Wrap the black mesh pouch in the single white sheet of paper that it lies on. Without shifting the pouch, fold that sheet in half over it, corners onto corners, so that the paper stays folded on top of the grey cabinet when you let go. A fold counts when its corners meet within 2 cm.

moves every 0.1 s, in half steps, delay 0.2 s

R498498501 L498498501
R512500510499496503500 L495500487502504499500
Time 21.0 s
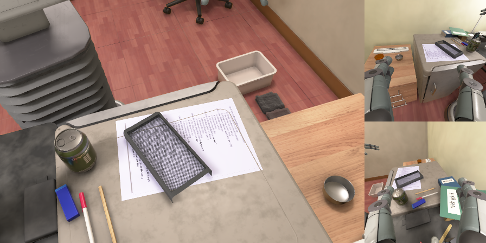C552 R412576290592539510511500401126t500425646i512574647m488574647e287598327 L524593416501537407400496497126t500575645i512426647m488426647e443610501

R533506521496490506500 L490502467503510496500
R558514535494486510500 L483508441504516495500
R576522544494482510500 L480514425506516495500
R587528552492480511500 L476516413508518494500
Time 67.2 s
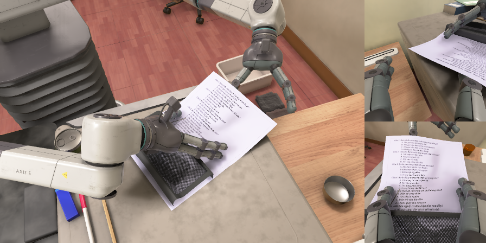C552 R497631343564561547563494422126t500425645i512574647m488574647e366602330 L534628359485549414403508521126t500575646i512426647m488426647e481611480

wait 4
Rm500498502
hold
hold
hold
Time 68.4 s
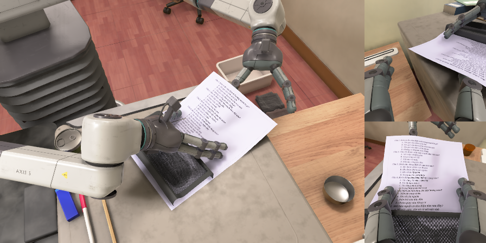C552 R497631343564561547563494422126t500425646i512574647m488574647e367602330 L534628359485549414403508521126t500575646i512426647m488426647e481611480

hold
Rt500502500
hold
hold
hold
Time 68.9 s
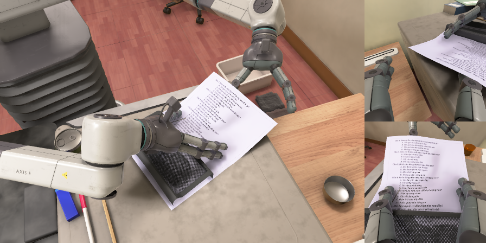C552 R497631343563561547563495422126t500425646i512574647m488574647e367602330 L534628359485549414403508521126t500575646i512426647m488426647e481611480

hold
hold
Rt500501500
Rm500498500
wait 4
Rm500498501
hold
hold
hold
Rt500502501
Rm500497502
hold
hold
Rt500503501
hold
hold
hold
Rt500503502m500497501
hold
hold
Rm500498500
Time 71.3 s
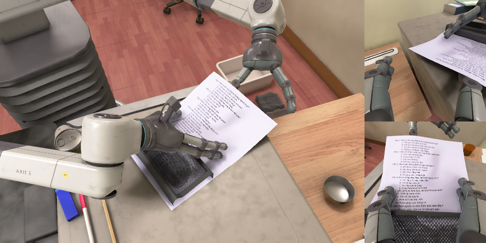C552 R497631343564561547563494422126t500426646i512574647m488574647e367602330 L534628359485549414403508521126t500575646i512426647m488426647e481611480

Rt500503501
hold
Rt500502500
hold
Rt500501500m500497501
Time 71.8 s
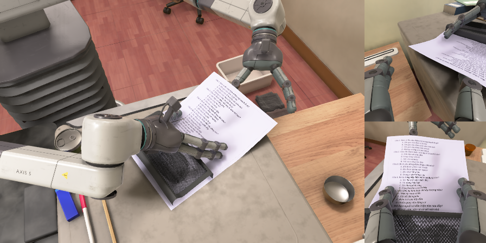C552 R497631343563561547563495422126t500426646i512574647m488574646e367602330 L534628359485549414403508521126t500575646i512426647m488426647e481611480

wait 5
Rm500497502
hold
hold
Rt500502501
hold
hold
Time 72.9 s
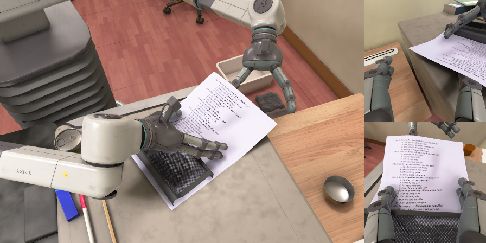C552 R497631343564561547563494422126t500426646i512574647m488574647e367602330 L534628359485549414403508521126t500575646i512426647m488426647e481611480

Rm500498501
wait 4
Rm500497500
hold
hold
hold
Rm500498501
hold
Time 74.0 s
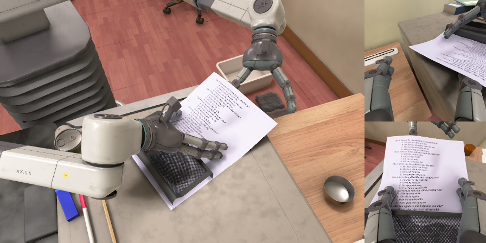C552 R497631343563561547563495422126t500425646i512574647m488574646e367602330 L534628359485549414403508521126t500575646i512426647m488426647e481611480

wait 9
Rm500498502
hold
Rt500501500
hold
hold
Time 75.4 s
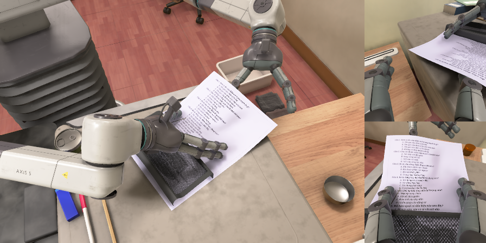C552 R497631343563561547563495422126t500426646i512574647m488574647e367602330 L534628359485549414403508521126t500575646i512426647m488426647e481611480

Rm500498500
hold
Rt500502501m500498500
hold
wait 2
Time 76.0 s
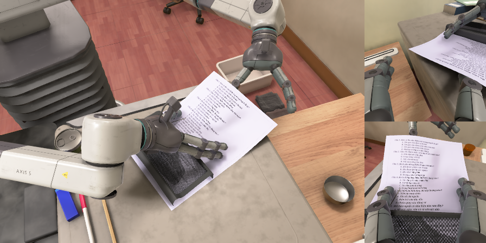C552 R497631343563561547563495422126t500425646i512574647m488574647e367602330 L534628359485549414403508521126t500575646i512426647m488426647e481611480

Rt500503502
hold
Rt500503501
hold
hold
Rt500502501
Rt500502501m500497501
hold
Rt500501500
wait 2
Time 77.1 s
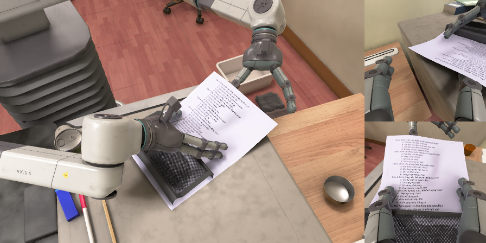C552 R497631343563561547563495422126t500426646i512574647m488574646e367602330 L534628359485549414403508521126t500575646i512426647m488426647e481611480

hold
hold
hold
Rt500502501
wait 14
Rt500503501
hold
hold
hold
hold
hold
hold
hold
hold
hold
Rm500497502
hold
hold
Rt500503501m500497501
hold
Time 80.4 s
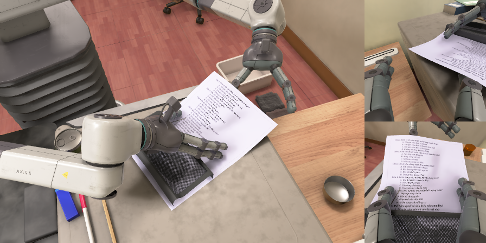C552 R497631343563561547563495422126t500426646i512574647m488574647e367602330 L534628359485549414403508521126t500575646i512426647m488426647e481611480

hold
hold
Rt500504502
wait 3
Rt500503501
hold
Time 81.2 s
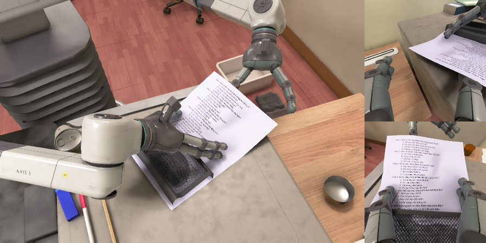C552 R497631343563561547563495422126t500426646i512574647m488574647e367602330 L534628359485549414403508521126t500575646i512426647m488426647e481611480

Rt500502501
hold
L501496506
Rt500502500m500497500 L518500527
Rt500501500 L534502550
L541496562e497494513
Rt500501500m500498501 L531484556
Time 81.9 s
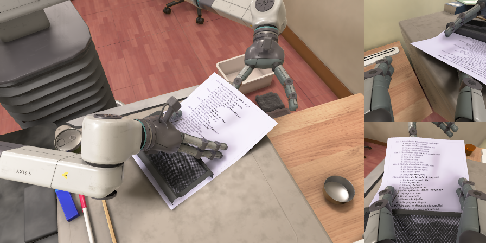C552 R497631343563561547563495422126t500426646i512574647m488574647e367602330 L536629363485549414403508521126t500575646i512426647m488426647e481610481

L503460537502500499500
L471444517505500497500
Rt500501501 L428446499507500496500
L397466492507500496500
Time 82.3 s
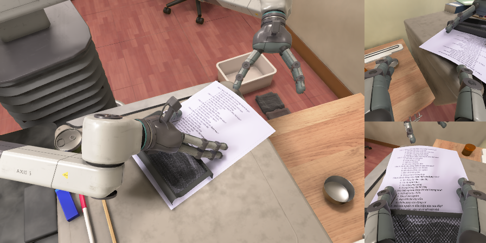C552 R497631343563561547563495422126t500426645i512574647m488574646e367602330 L541624372485549414403509521126t500575646i512426647m488426647e480608485

Rt500502501 L380486489506500495500
L383498490504500495500e453504531
Rm500498501 L384506483503500496500e457506522
L390508473504500498500e470508511
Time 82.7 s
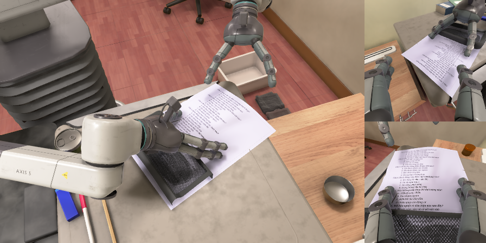C552 R497631343563561547563495422126t500426646i512574647m488574646e367602330 L523619371487554417403510521126t500575646i512426647m488426647e475606493

L399510455505500497500e495508494
Rt500501500 L417510443e512512476
L449514449503502501500e518514469
L474520462
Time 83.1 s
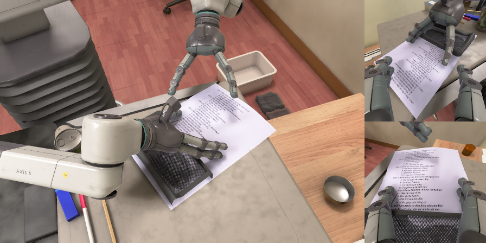C552 R497631343563561547563495422126t500426646i512574647m488574646e367602330 L501621366489557418403512521126t500575646i512426647m488426647e468607496

L490522476
Rt500502501m500498501 L494522488
L496522493
L496520497
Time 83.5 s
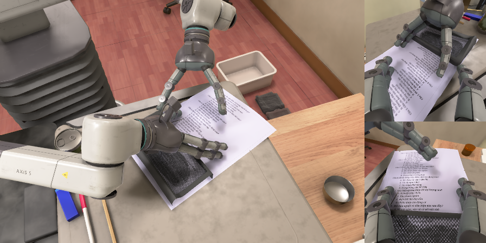C552 R497631343563561547563495422126t500426645i512574647m488574647e367602330 L494625357488558419403511522126t500575646i512426647m488426647e470610491

Rt500502501 L497514499
L496508500
Rt500503501
L498502501
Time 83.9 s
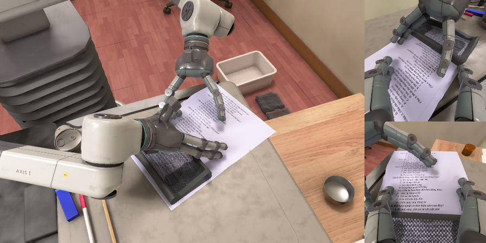C552 R497631343563561547563495422126t500426646i512574647m488574647e367602330 L494630356488557419403511522126t500575646i512426647m488426647e469611491

hold
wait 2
R498482501t500504501i500497500m500496501 L498506501502500504500
R494460496t500509500i500491500m500491500 L498508501502500508500
R481438476496498497500t500510500i500488500m500489500e492488479 L496506502502500508500
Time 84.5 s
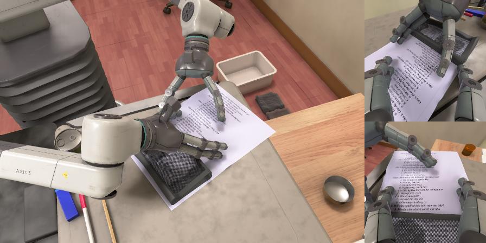C552 R497631343563561547563495422126t500427646i512574647m488574647e367602330 L494630356487557419403510522126t500575646i512426647m488426647e469611491

R462436452496494497500t500509499i500489500m500490499
R447450431498496496500t500506500i500498500m500499500 L496502502
R437470420503498496500t500513502i500490502m500490502
R431490418504500495500t500497499i500497499m500497499
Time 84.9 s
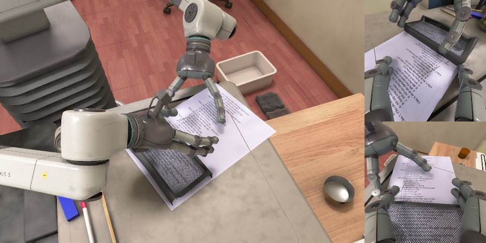C552 R492620337563562547564493424105t500438646i512561647m488561647e364600326 L494631356485557419403506522126t500575646i512426647m488425646e469611490

R428498420t500498499i500498499m500498499
R428510429503498496500t500498499i500501499m500501499
R431518439503496496500t500515501i500490501m500491501
R444534457503496496500t500502500i500499500m500498500 Lm500502501
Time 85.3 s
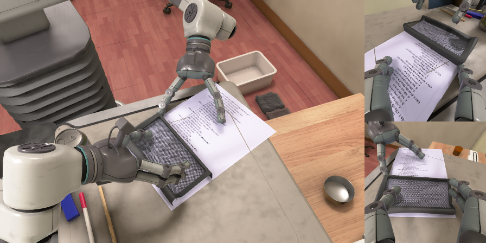C552 R478618320565559548564492424101t500440646i512557647m488558647e353600320 L494631356485557419403506522126t500575646i512426647m488425646e469611490

R463540472t500497499i500502500m500501500e479516508
R483530489i500506499m500505499e496512509 Lt500499500
Re502504504
hold
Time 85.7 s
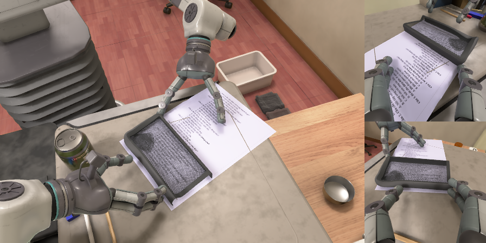C552 R469625312565557550565492425095t500443646i512555647m488556647e345603319 L494631356485557419403506522126t500575646i512426647m488425646e469611490

hold
hold
Lm500503501
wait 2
R500508509
R504520516
R507520519501500502500
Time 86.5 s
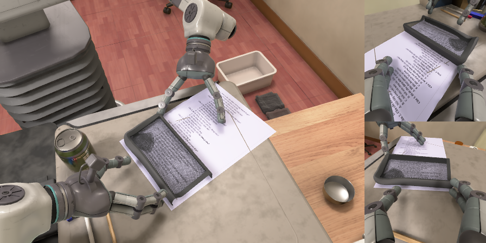C552 R468626312565557550565492425100t500441646i512558647m488558647e345603320 L494631356485557419403506522126t500575645i512426647m488425646e469611490

R508510516
R508502512
R506502508 Lm500503502
R505506504 L501498502
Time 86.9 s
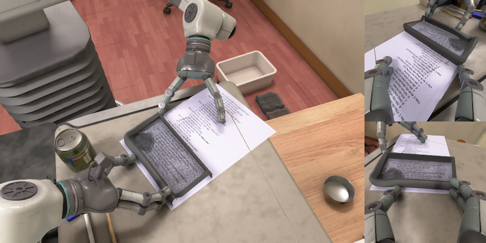C552 R470629315564558551566493425100t500441646i512558647m488558647e346604321 L494631356485557419403506522126t500575645i512426647m488425646e469611490

R500510504 L506492504502502499500m500504502
R498508501 L518484513500506500500m500503501
L529476526501512502500
L544482543501518502500m500498499e522484504
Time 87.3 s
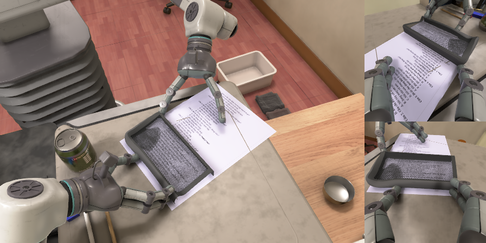C552 R471630316564557551565493425100t500441646i512558647m488559646e347605322 L495630356485558420403506523126t500575645i512426647m488428648e470611490

R496506502 L552492550501522502500t500501500e523486502
L553502547500524504500m500497499
L544506534502524504500
L527504518501516502500
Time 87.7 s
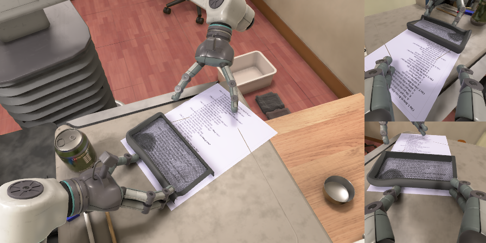C552 R471630316565557551565493425100t500441645i512558647m488558646e347605322 L503628364475558422406505533126t500575645i512426647m488428648e474608492

hold
hold
Lt500499500
Rm500499501 L498498501
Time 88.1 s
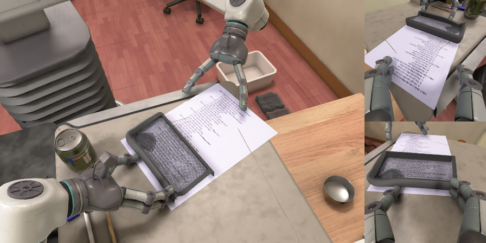C552 R471630316565557551565493425100t500441645i512558647m488558646e347605322 L509629368465557426410503544126t500576645i512426647m488426647e478606490

hold
hold
hold
Rt500501500
hold
hold
hold
hold
hold
hold
hold
hold
hold
hold
hold
Rm500498500
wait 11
Rt500502501
hold
hold
hold
hold
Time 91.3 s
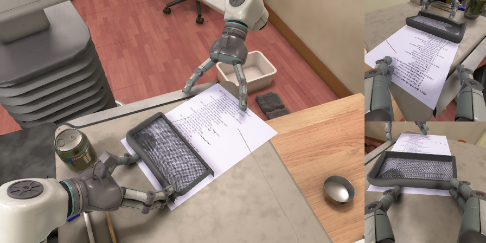C552 R471630316564557551566493425100t500441646i512558647m488558646e347605322 L509629368466558426410503544126t500575645i512426647m488426647e478606491

hold
hold
hold
Rt500502500m500497501
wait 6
Rm500497500 L505502502501506502500
L509506504502514504500
L505506502
L494504496
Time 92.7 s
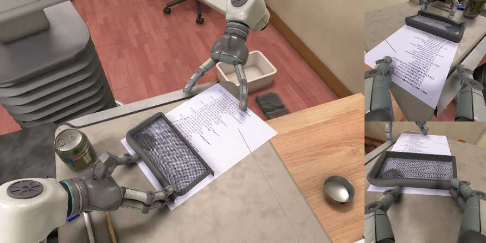C552 R471630316565557551565493425100t500441646i512558647m488558647e347605322 L509630369463558427411502546126t500575645i512426647m488426647e479606490

Rt500502500 L484504490
L477502485
L472502481501496502500m500503500
Rm500496501 L474502480501488502500m500504501
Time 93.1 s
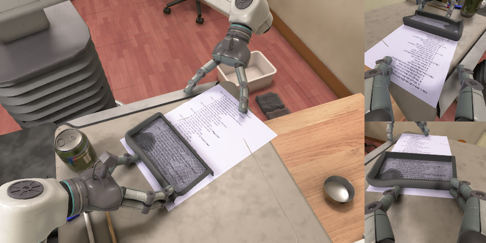C552 R471630316564557551566493425100t500441645i512558647m488559646e347605322 L509630368461557428413502549126t500575645i512426647m488423646e481606488

L476502479501478502500m500505501
L478502480501470502500
L483502480501466502500m500506502
L489500483500468500500
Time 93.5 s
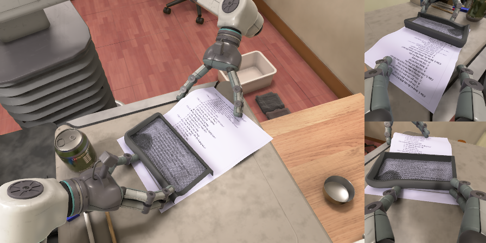C552 R471631316565557551565493425100t500441645i512558647m488558646e347605322 L505630364467557425409502542126t500575645i512426647m488423645e478607489

Rm500496501 L507494496495478496500m500506503
L528490511491490491500m500506503e476508506
L557490527486498494500m500503502e477510498
L580496533484500499500m500498500
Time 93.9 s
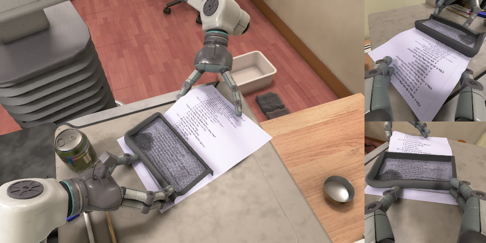C552 R471631316565557551565493425100t500441645i512558647m488558646e347605322 L504630361484557419403504523126t500575645i512426647m488427646e473609492

L593498524487500502500m500497499
Rt500502501 L594496504m500497499
L592490473
L579486448
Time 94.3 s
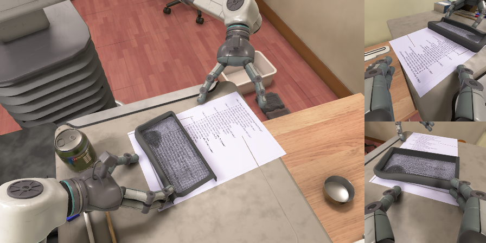C552 R471630316565557550565493425100t500441645i512558647m488558647e347605322 L521629366485549414403509521126t500575645i512426647m488427647e471610490

Rm500496501 L553468437
L528454436
L489450447
L460458457e512500480
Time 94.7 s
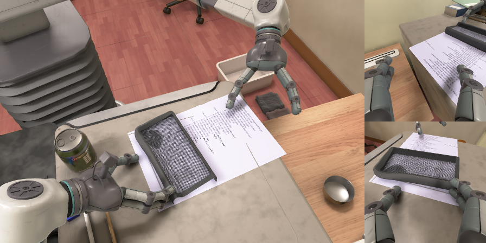C552 R471630316565557551565493425100t500441646i512558647m488558647e347604322 L535626357485548414403508522126t500575645i512426647m488426647e484609479

L440478466e495510491
Rt500502500 L438498471
L457504482
L481500494
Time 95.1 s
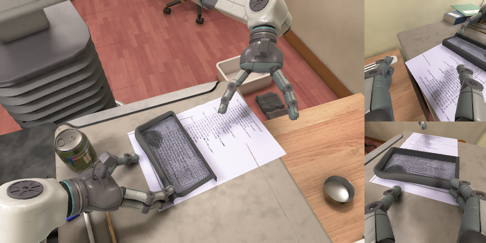C552 R471630316565557551565493425100t500441646i512558647m488558647e347605322 L528619347486549414403509521126t500575645i512426647m488426647e487609475

hold
hold
hold
hold
Rm500496500
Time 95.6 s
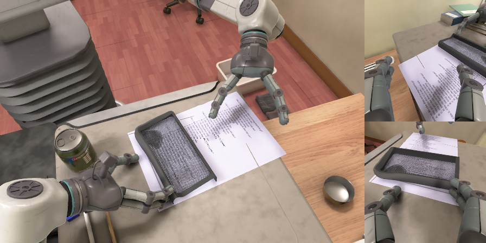C552 R471630316565557551565493425100t500441645i512558647m488558647e347605322 L525620345486549414403509521126t500575645i512426647m488426647e486610475

hold
hold
hold
hold
hold
hold
hold
hold
hold
hold
hold
hold
hold
hold
Rm500497501
hold
hold
hold
hold
hold
hold
hold
hold
hold
hold
hold
Rm500496501
hold
hold
hold
hold
hold
hold
hold
hold
hold
hold
hold
hold
Rm500497500
hold
hold
hold
hold
hold
hold
hold
Rm500496501
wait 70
Rt500501500
Rt500501501
hold
hold
Rm500497501
Rt500501500
hold
hold
hold
hold
Rt500501500
hold
hold
hold
Rt500501499
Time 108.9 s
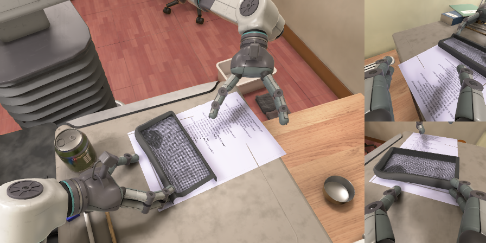C552 R471630316565557551565493425100t500441646i512558647m488558647e347605322 L525620345486549414403509521126t500575645i512426647m488426647e486610475

hold
hold
Rt500501500
Rm500498500
Rt500501501
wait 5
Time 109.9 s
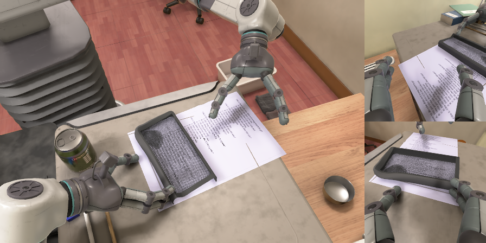C552 R471630316564557551566493425100t500441645i512558647m488558647e347605322 L525620345486549414403509521126t500575645i512426647m488426647e486610475

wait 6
Rt500500501
hold
hold
hold
hold
hold
Rt500500499
hold
hold
hold
hold
hold
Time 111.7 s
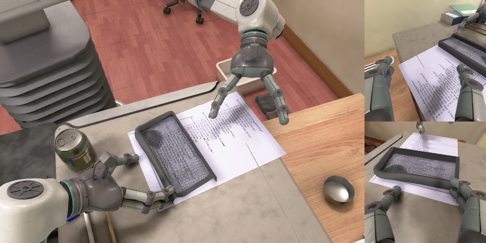C552 R471630316565557550565493425100t500441645i512558647m488558646e347605322 L525620345486549414403509521126t500575645i512426647m488426647e486610475

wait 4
Rt500500501m500499501
hold
hold
hold
Rm500499500
hold
hold
hold
Rt500499499
Rm500499500
hold
hold
hold
R492488502499510503500t500496500i500503500m500503500 L487500509502502499500
R488470506498520505500t500491500i500509500m500509500 L477506516506506499500
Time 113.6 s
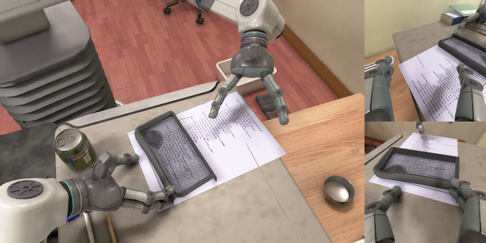C552 R471630316565557550565493425100t500441645i512558647m488558647e347605322 L525620345486549414403509521126t500575645i512426647m488426647e486610475

R496456518497516508500t500488501i500514500m500515500 L470508520509508500500
R509456531494506510500i500510500m500510500 L468506521507506501500
R518468540493500513500i500508500m500508500 L469510523507506501500
R520484544493500513500t500496500i500503500m500503500 L472510523509506500500
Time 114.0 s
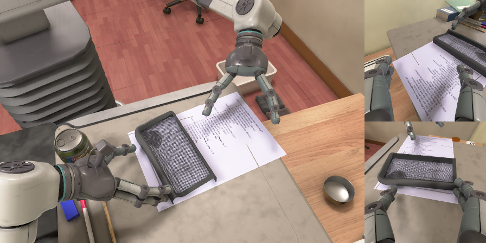C552 R470626317567560544558494419117t500432645i512566647m488566647e343605321 L521622348483552416403508524126t500575645i512426647m488426647e486608478

R517498538493500513500 L472508521509508500500
R514504531492500511500 L473510518506506499500
R507512519 L481518512504504500500
R503516510 L489524505
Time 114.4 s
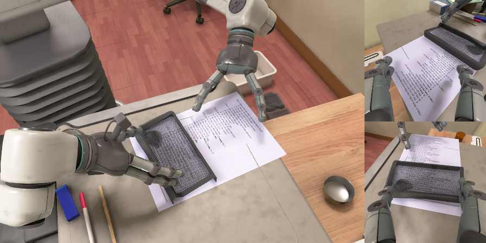C552 R475623326561569540559495419126t500425646i512574647m488574647e348601318 L515624353479557420405506530126t500575645i512426647m488426647e486606482

R499520503 L496524502
R498516501 L498520501
R498512501e505506511 L498514501
R498508501e506506508 L498512501e491510491
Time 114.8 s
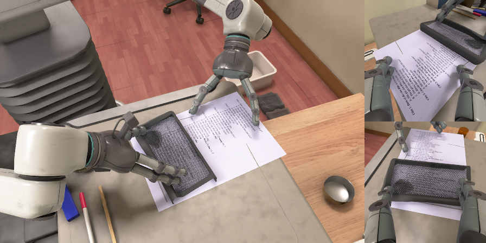C552 R476627328559571539559495419126t500425646i512574647m488574647e349601319 L513629354478558421405506531126t500575645i512426647m488426647e484607483

Re505502504 L495508503
R496500500498498501500 L494508505500498500500
R492498497498492501500 L486508512502492499500t500501500
R488498495500488500500 L479508520502484499500m500501500
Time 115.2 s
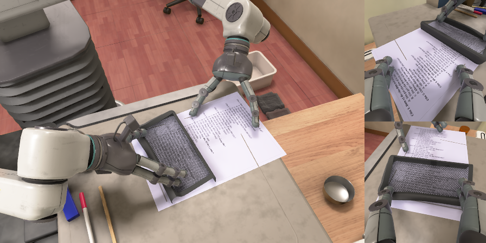C552 R476629328559570539559495419126t500425646i512574647m488574647e349602320 L513631354478557421405506531126t500574646i512426647m488426647e483608483

R484496495502486499500 L471506526502480499500
R484496495500486500500 L467506528502480499500t500503499m500502500
R487496496500488500500 L470508524502482499500m500503501
R489496497500490500500 L476508519502484499500t500503499
